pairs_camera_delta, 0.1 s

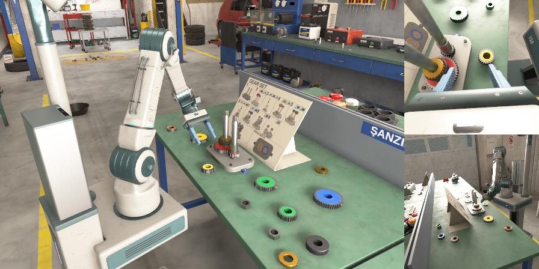R 14 18 1235, 46 87 -20, -78 29 -56, 71. Base. Camera 644, -2 -90 -43

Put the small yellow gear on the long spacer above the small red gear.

position x=-6 y=+37 z=-33 rotation rx=+0.2 ry=-0.6 rz=+0.2 | base forward=+0 left=+0 turn_left=+0.0
